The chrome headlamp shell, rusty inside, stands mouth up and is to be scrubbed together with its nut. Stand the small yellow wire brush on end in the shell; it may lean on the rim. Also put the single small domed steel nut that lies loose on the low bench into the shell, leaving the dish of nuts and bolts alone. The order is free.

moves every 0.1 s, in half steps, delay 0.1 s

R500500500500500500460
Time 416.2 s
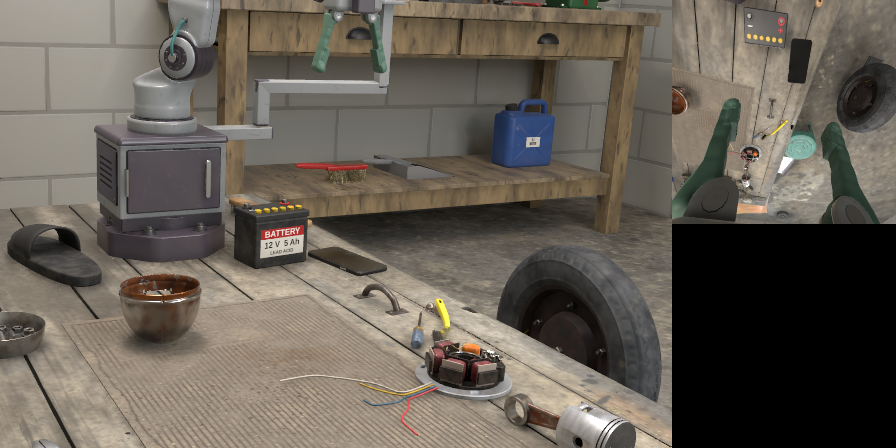C514 R511530632500600500588500548100

R513512491499498498460
R532530476499492498460
R549548462498488497460
R558564454498484494469
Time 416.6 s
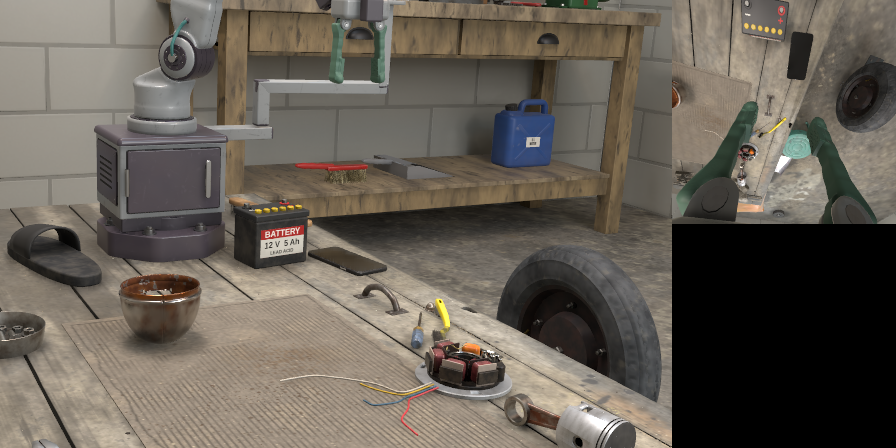C514 R516534629501600499586500551053

R560574450497482492500
R558578447496482493500
R554582447494482494500
R549586448496484493500
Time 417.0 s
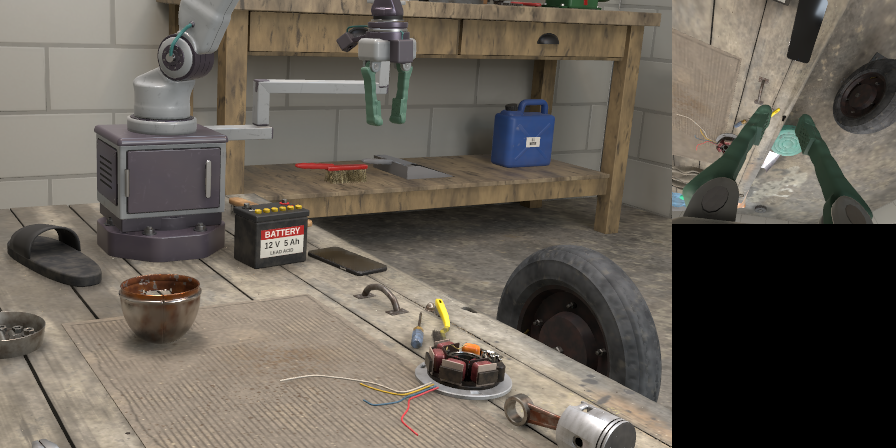C514 R530552617505600497578498563032

R542588448494484492500
R538592448493482493500
R531594450494482494500
R527598453494482494500
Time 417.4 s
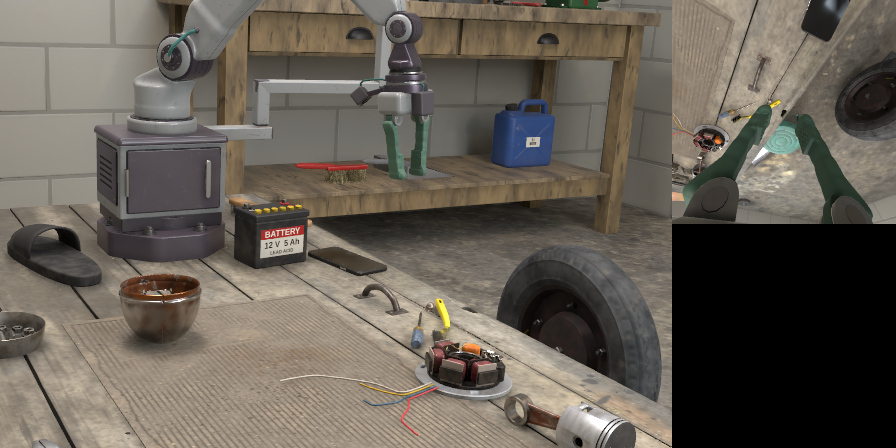C514 R537570607509599495570497571032

R522598457493484493500
R515602458491484494500
R508602461492484496500
R501602466493486497500
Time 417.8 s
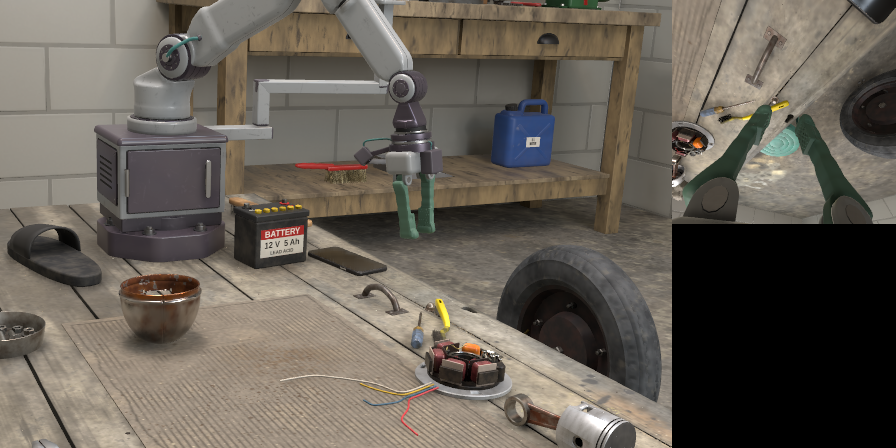C514 R541591598513599492561498579032

R499586474495488496500
R498564482495490496500
R498536489
R498514497
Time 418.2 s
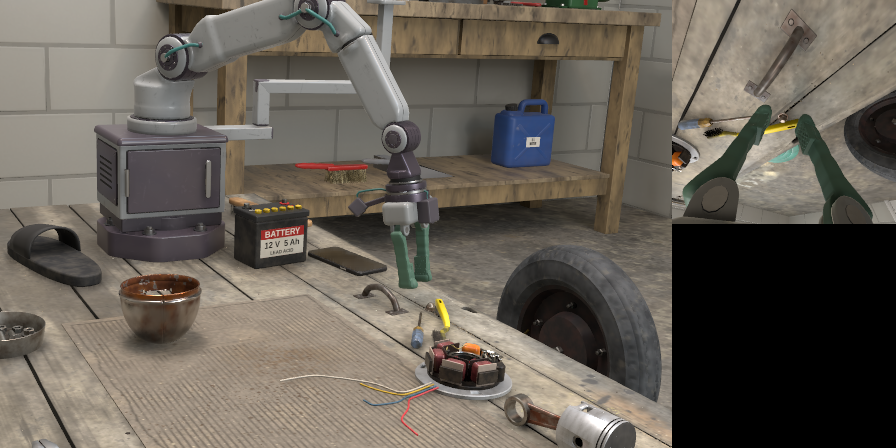C514 R541608593516598490554500584032

R500502500
hold
hold
R500500500500500500489
R500502500500496500500
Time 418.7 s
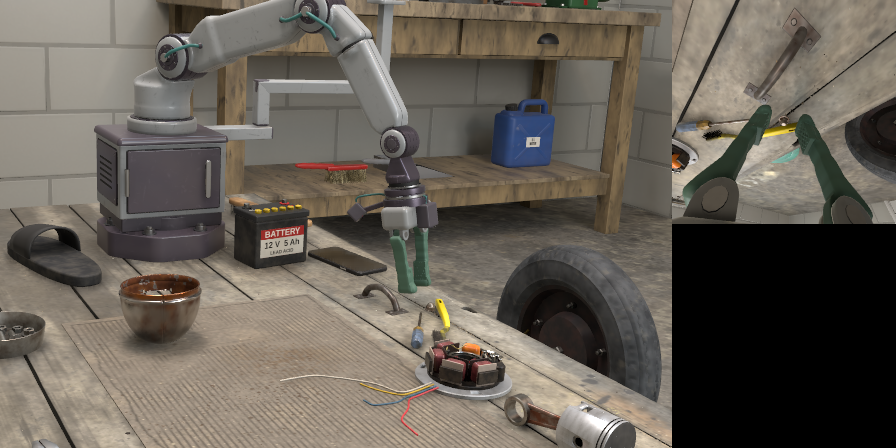C514 R541608593516598490554500584032

R502504499500492500500
R503508498500488500500
R504510499500486500500
R504510499500484500500
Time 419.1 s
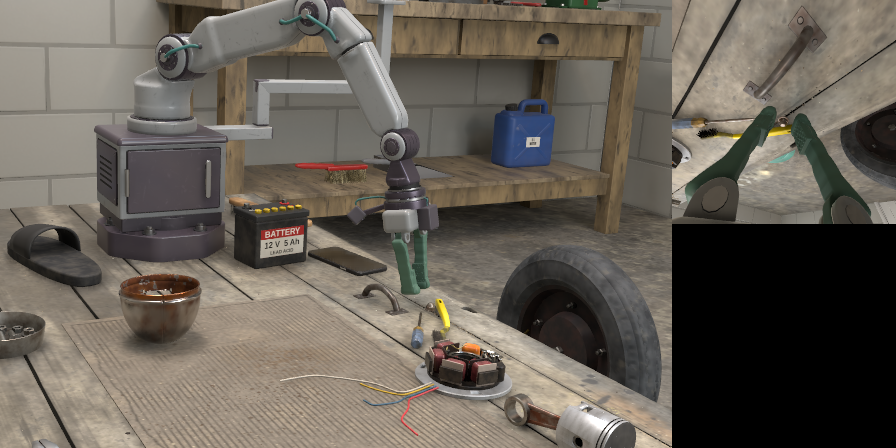C514 R542610593517598491548500588021

R506510498500484500500
R505510497500488500500
R505510497500492500500
R508508497
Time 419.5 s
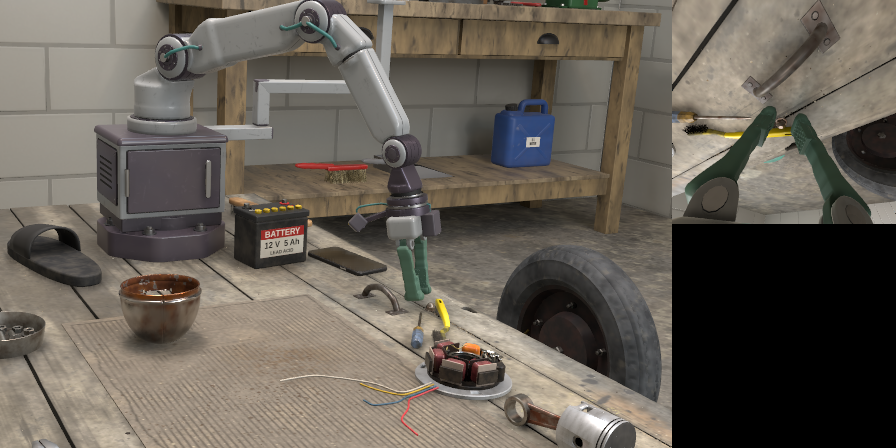C514 R543612592517598493539500592021

R508506497
R508508497
R508508497
R508508497
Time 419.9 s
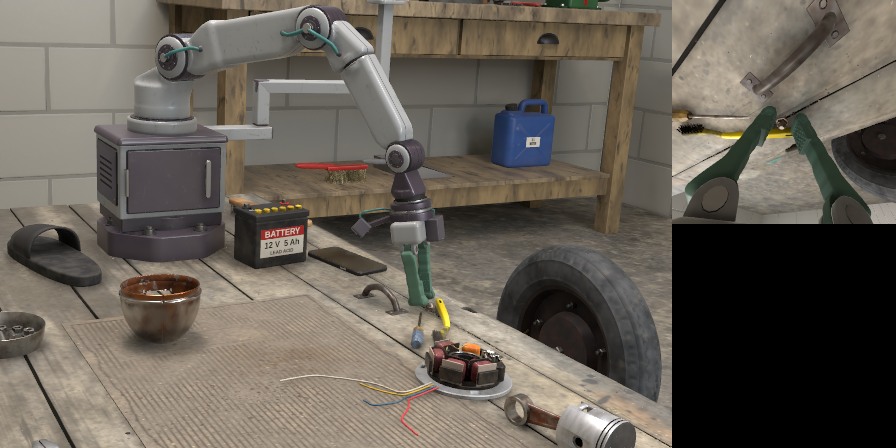C514 R545614591517598493538500592021

R508508497
R506508498
R508508497
R508508497
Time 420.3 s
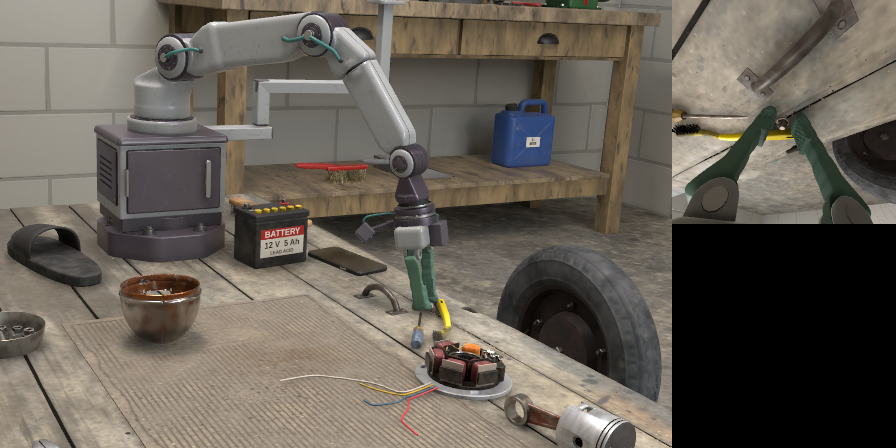C514 R546615591518598493538500592021

R500500500
hold
hold
hold
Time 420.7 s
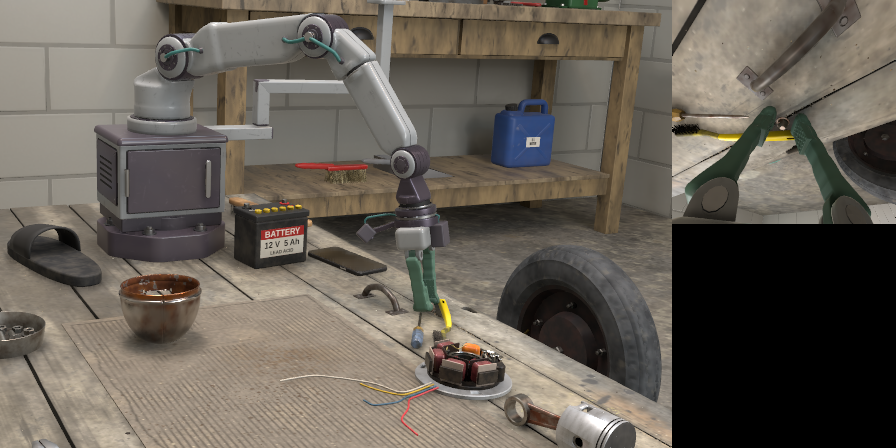C514 R546615591517598493538500592021

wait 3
R504500499
R509500496
R513500494
R513502494
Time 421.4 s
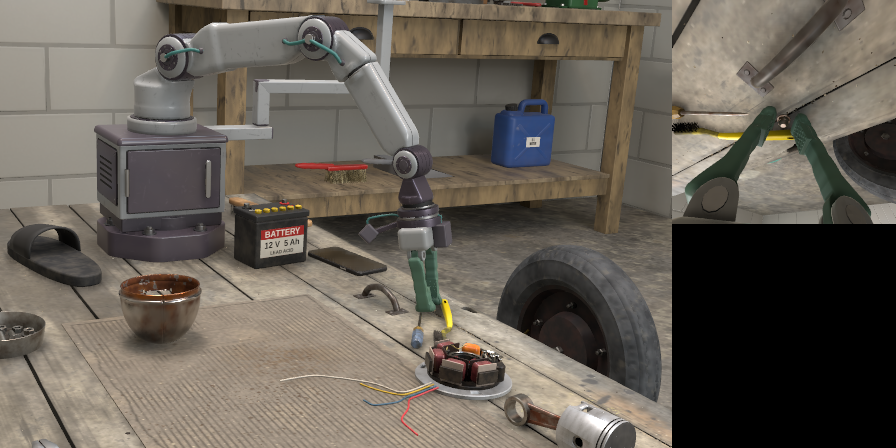C514 R547615590517598493538500592021

R512502497
R512504497
hold
R504504499499500498489
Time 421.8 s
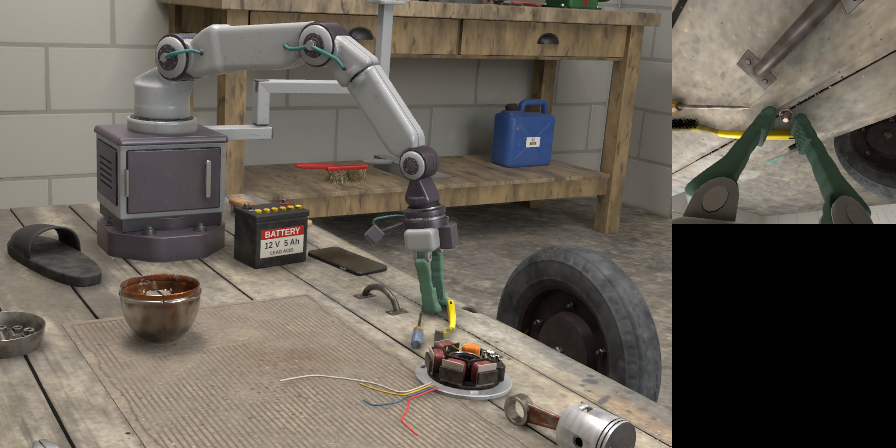C514 R549615589517598493538500592021

hold
hold
hold
R499502498
R499496498
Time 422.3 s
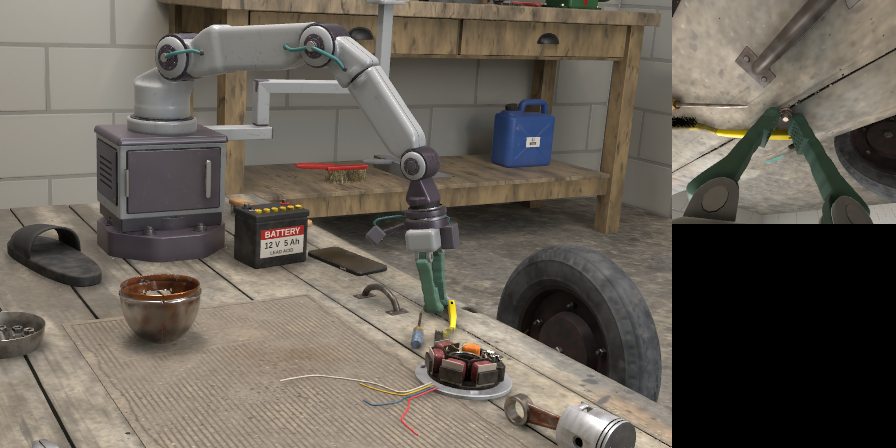C514 R550615589518598493538500592014

R499486498
R500468500
R500456500
R500454500
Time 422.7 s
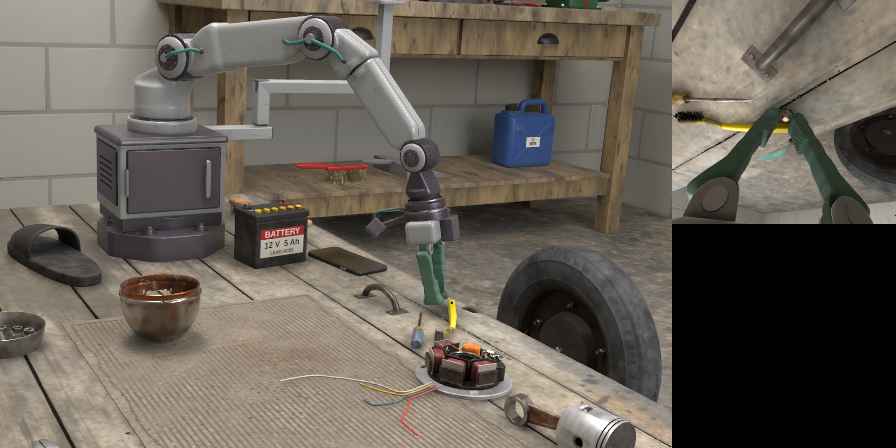C514 R550611589518598492538500592014

R500462500
R500478500
hold
hold
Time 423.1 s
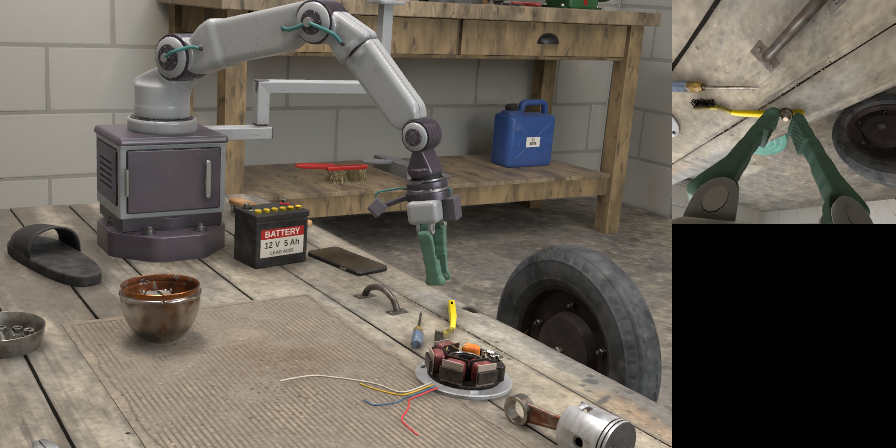C514 R550604589518598492538500592014

hold
R484486480498494501500
R465470458497490502500
R448462441497486502500
R435462432495484503500
